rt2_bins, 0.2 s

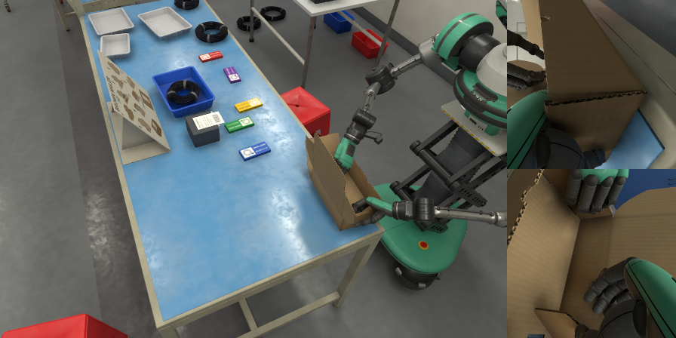R 610 -68 832, 49 -27 -83, 45 89 -2, 24, tips 15 27 123, 21 70 125, 4 64 125, -12 64 121, -29 66 109. L 606 121 779, 74 -2 -67, 0 100 -3, 4, tips 15 -36 124, 22 -54 123, 4 -56 123, -12 -57 121, -27 -57 109. Base. Camera 1192 566 1794, -26 -59 -76, -92 39 1

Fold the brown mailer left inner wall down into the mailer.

0 118 121 135 134 143 146 169 128 128 128 128 127 128 128 129 128 128 129 128 128 130 128 128 128 128 128 128 128 255 128 128 128 128 128 128 128 128 128 128 128 128 128 128 128 128 128 128
